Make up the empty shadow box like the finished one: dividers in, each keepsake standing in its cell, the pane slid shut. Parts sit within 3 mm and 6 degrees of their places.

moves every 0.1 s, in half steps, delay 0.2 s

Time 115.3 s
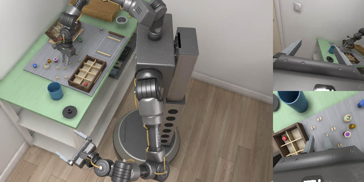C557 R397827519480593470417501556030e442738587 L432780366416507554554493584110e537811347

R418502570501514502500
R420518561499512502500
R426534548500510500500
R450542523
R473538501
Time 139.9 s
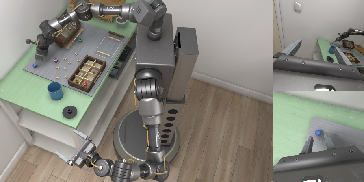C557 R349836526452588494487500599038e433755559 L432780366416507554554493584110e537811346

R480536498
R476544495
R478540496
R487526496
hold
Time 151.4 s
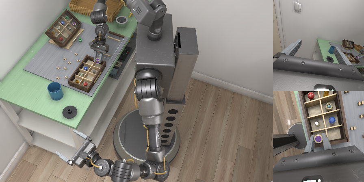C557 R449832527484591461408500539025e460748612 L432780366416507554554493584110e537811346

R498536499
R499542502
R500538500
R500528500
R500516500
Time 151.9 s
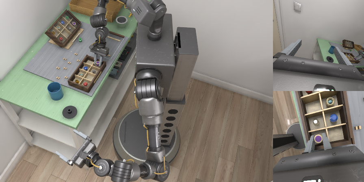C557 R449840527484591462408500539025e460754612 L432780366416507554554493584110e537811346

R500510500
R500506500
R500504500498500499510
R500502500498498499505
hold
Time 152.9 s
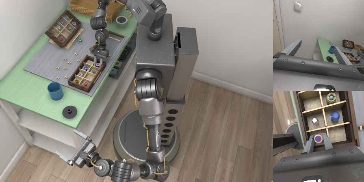C557 R449843527484591461408500538030e461758613 L432780366416507554554493584110e537811346

R491422518502512501500
R482440534502522499500
R474470547501532498500
R470492554501536498500
R470498556501536498500
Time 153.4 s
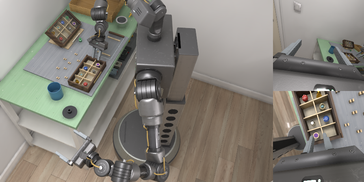C557 R446828532480591464413500549030e463745615 L432780365416507554554493584110e537812346

R470500556501538498500
R470500554501538498500
R472500554502536501500
R472500554502536501500e523492515
R472500554501536498500e518488511
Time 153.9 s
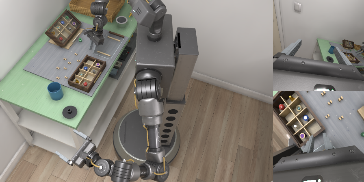C557 R438827547470591472435501576030e472743622 L432780366416507554554493584110e537812346

R470500556501536498500
R471502556502536499500
R472498554502536499500
R474498555502536499500
R474500555501536498506
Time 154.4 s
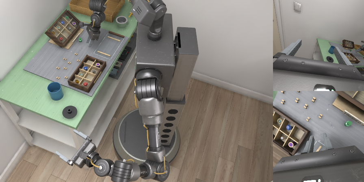C557 R430827561464592484463501593030e477742625 L432780366416507554554493584110e537811347

R473500557501538498500
R472500554502538501500
R472502554502536501500
R472506554501536498500e495494496
R470518556501534498500e488496492
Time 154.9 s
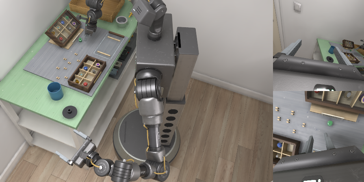C557 R423827576462592498496501600036e479741626 L432780366416507554554493584110e537811347

R465530550502530499500e486512492
R472538534502520501500e484518491
R481536515
R490522506500502500500
hold
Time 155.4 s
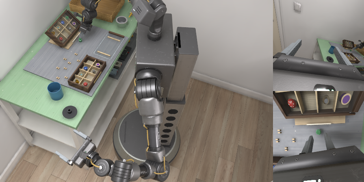C557 R415834588464593508522500598036e476742625 L432780366416507554554493584110e537811346

hold
hold
R494520500
R487538501
R485546500
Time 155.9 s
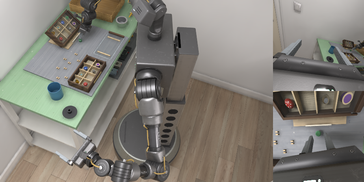C557 R414836588464593508522500598036e475744624 L432780366416507554554493584110e537811346

R485540500
R491526502
R496510501
hold
hold
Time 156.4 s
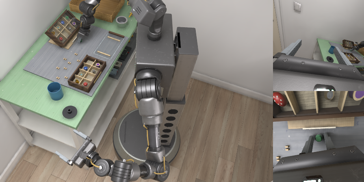C557 R411846588464593508522500598036e472749622 L432780366416507554554493584110e537811346

R500500500500500500485
hold
hold
hold
R500496500500500500496
R500478500
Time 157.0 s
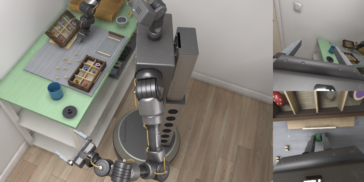C557 R411846588464593508522500598023e472749622 L432780366416507554554493584110e537811346

R501454498500498500500
R505430489500492500500
R511416476500484500500
R517434463500474500500e511460505
R518462451500466500500e504476501
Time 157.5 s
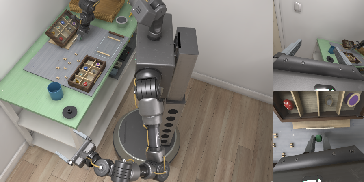C557 R411837587463593507519500598023e474745623 L432780366416507554554493584110e537811346

R520486445501462498500
R522496446501460498500
R522500446500460500500
R522500446500460500500
R522500446498462499500
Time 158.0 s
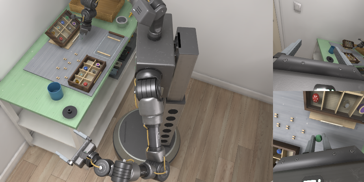C557 R416827575463593496489500599023e475740624 L432780366416507554554493584110e537811347

R522500446498462499500
R522500446500462500500
R524500446500462500500e484498489
R524500446500462500500e484498489
R524500446498460499500e483498487
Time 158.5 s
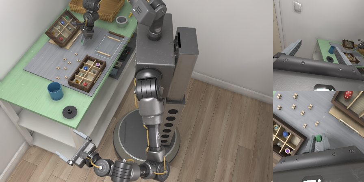C557 R422828561467593484455500589023e472741622 L432780366416507554554493584110e537811347

R524500446498460499500
R523498448500462500500
R525500449500462500500
R525502449500462500500
R523504448500462500500
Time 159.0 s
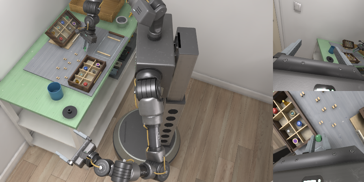C557 R428827546475593473426500568023e467740618 L432780366416507554554493584110e537811346

R522510450498464499500
R516520465498474499500
R510524480500486500500
R505516491500494500500
hold
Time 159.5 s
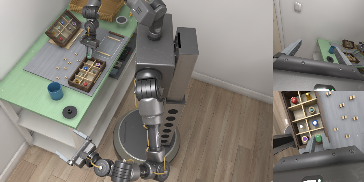C557 R434830534485593466409500541023e461743613 L432780365416507554554493584110e537811346

hold
hold
hold
R499512502
R499524502e497510497
R499536502
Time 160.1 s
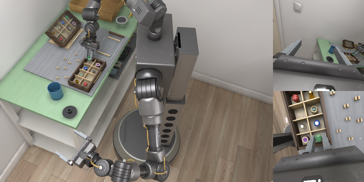C557 R435832533486593466408500539023e460744612 L432780366416507554554493584110e537811346

R500540500
R502538501
R500528500
R500518500
R500510500
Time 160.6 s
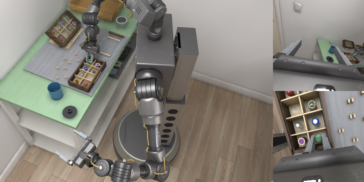C557 R435841533486593466408500539023e459750611 L432780366416507554554493584110e537811346

R500504500
R500502500500500500510
R500502500500500500506
hold
hold
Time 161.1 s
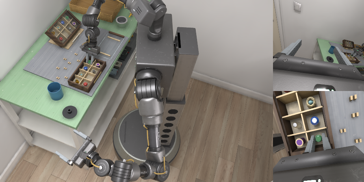C557 R435844533486593466408500539023e459752611 L432780366416507554554493584110e537811346

R500496500
R500480500
R500460500
R500452500
R502456501
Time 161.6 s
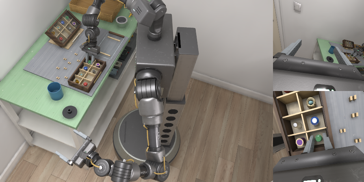C557 R435842533486593466408500539029e459751611 L432780366416507554554493584110e537811346

R500474500
hold
hold
hold
R502498501 L500496500
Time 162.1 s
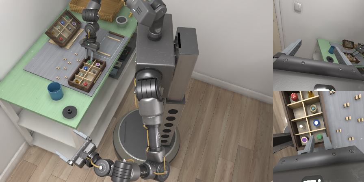C557 R435834533486593466408500539029e460745612 L432780366416507554554493584110e537811346

R502486501e497480497 L500486500e499486502
R500470500e497464497 L500472500e499470502
R498458499e499456498 L502458501e500458500
R500450500e500452500 L502448501e499454496
R500448500e500452500 L500448500e497454495
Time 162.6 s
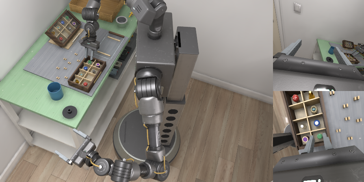C557 R435830533486593466408500539029e459741611 L432776366416507554554493584110e537808346

R500454500e500456500 L500454500e499456498
R500460500e500460500 L500460500e500458500
R500458500e500458500 L500458500e500458500
R499458502e500458500 L500458500e500458500
R501458502e500460500 L500458500e500458500
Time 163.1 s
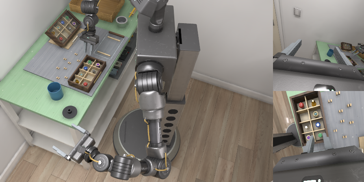C557 R435818533486593466408500539029e459729612 L432764366416507554554493584110e537796346

R502460501e500460500 L500460500e500460500
R500462500e498462499 L500462500e499462502
R498466499e499464498 L500466500e501462504
R500476500e497472497 L500474500e504468507
hold
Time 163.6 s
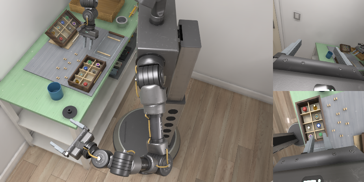C557 R435807533486593466408500539029e460718612 L432753366416507554554493584110e536786346

hold
R500498500
hold
R500498500
R501500502500502500497
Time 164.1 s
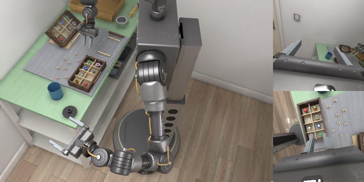C557 R435804533486593466408500539029e459715611 L432750366416507554554493584110e537781347

R507504510500506500500
R515508521500514500500
R525514536501524498500
R532518549501530498500
R534520555502536499500
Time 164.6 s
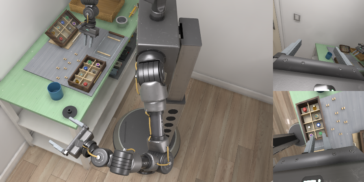C557 R436805535484593467410500543026e461715613 L432750365416507554554493584110e537781347

R536520556502536499500
R538520557501536498500
R536520556501536498500
R536520558501538498500
R538522557501536498500
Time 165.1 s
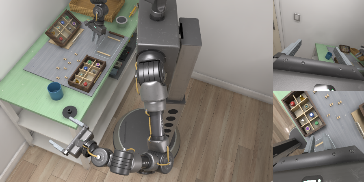C557 R445810549476594474428501569026e474720623 L432750366416507554554493584110e537781347

R537522558501536496500e553504525
R538522557501536496500
R536520556502536499500
R538522557502536499500
R538520557501538498500
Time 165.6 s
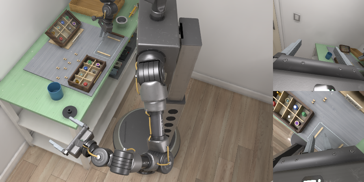C557 R455816564471594483455502589026e489722631 L432750366416507554554493584110e537781347

R537520558501538498500
R537520558501536498500
R538522557501536498500
R538522557502536499500
R538520557502536499500
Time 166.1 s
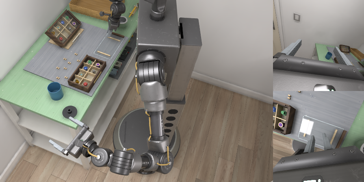C557 R465821580469595495488502599026e506724637 L432750366416507554554493584110e537781347

R539520559501536498500
R539524559501538498500
R536528556501536498500
R533532553501532498500
R519536537501522498500
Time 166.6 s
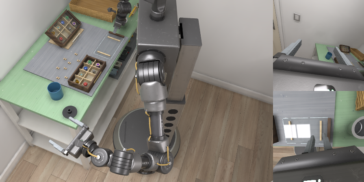C557 R475827595471595506522501598026e520724639 L432750366416507554554493584110e537781346

R504536522501512498500
R497522510
hold
hold
hold
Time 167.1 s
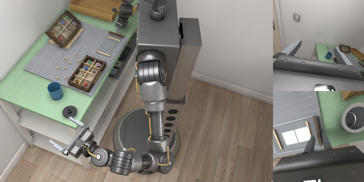C557 R479835604474596511539500592026e521725639 L432750366416507554554493584110e537781346

hold
R493520502
R489538503e474522495
R486544504
R491540504
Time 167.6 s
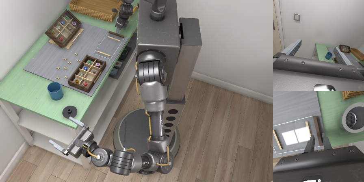C557 R479837604473596511539500592026e520725639 L432750366416507554554493584110e537781347

R491524502501500502500
R498510501
hold
hold
R500500500500500500474
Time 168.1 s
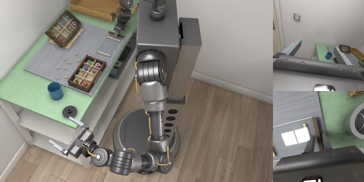C557 R476845605473596512538500592026e514730638 L432750366416507554554493584110e537781347

hold
hold
hold
hold
hold
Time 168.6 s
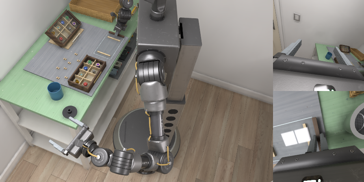C557 R476845605473596512538500592012e514730638 L432750366416507554554493584110e537781347

R500496500
R501482498
R499464498
R496442493
R490428485
R475442464
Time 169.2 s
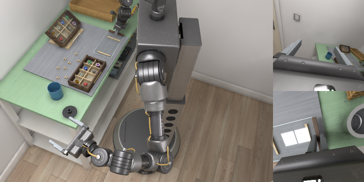C557 R476840604473596512538499592012e517728638 L432750366416507554554493584110e537781347

R463472448498502499500
R467502455
R480520474
R494518490
hold
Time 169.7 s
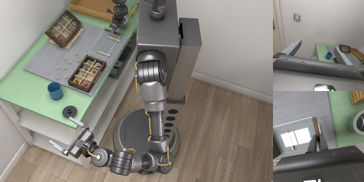C557 R469831595473596512539500592012e511728638 L432750365416507554554493584110e537781347

R502498499
hold
hold
hold
R500510500
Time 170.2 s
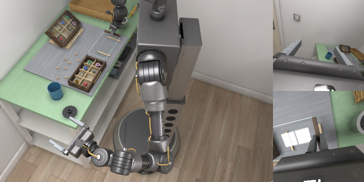C557 R469833594473596511539500592012e508730637 L432750366416507554554493584110e537781347

R499518498502500501500
R498514493
R493506488
R492502483
R494500484
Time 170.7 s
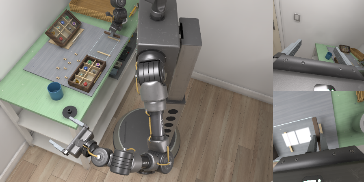C557 R469836594473595513539499592012e506732636 L432750366416507554554493584110e537781347

R494502484
R494504484
R492504483
R490500478
R490500476e457506482
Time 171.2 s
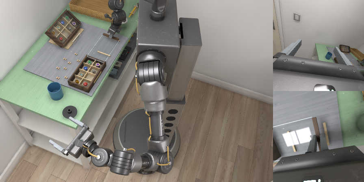C557 R467837589473595512539499592012e501734634 L432750366416507554554493584110e537781347

R491500479e461504483
R495498488e480502490
Re497502497
R500500500500498500500
hold
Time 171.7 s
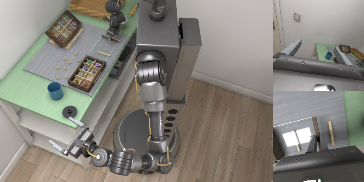C557 R465837585473595513539499592012e493736631 L432750365416507554554493584110e537782346

R500498500500500500500
R500498500
hold
R499500498
R496500486
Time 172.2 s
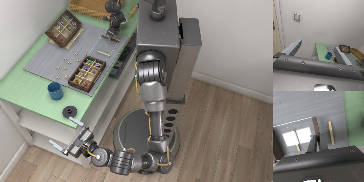C557 R465837585473595513539499592012e493736631 L432750366416507554554493584110e537782346

R491500474
R485498467
R484498462
R482498455
R479500450
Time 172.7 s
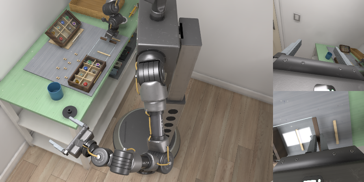C557 R463837579473595513539499592012e486738628 L432750366416507554554493584110e537782346

R476500445
R475500441500500500510
R474500438500500500506
R476500439
R476500439
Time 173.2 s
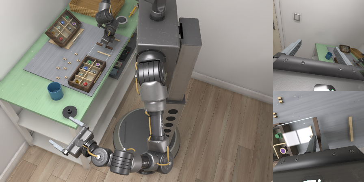C557 R457837565473595512539499592022e466742614 L432750366416507554554493584110e537782346

R474500438e436498424
R474498438e435484415
R474498438e442484417
R475500441e456492427
R478500446e467496441
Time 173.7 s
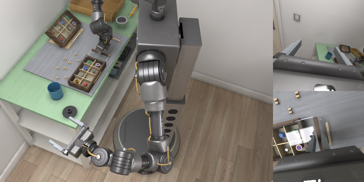C557 R450836549473595512539499592019e449742593 L432750366416507554554493584110e537781347

R484498460e475492456
R490500476e484492468
R495500488e488488478
R496500491e490488485
R497500495e495492488
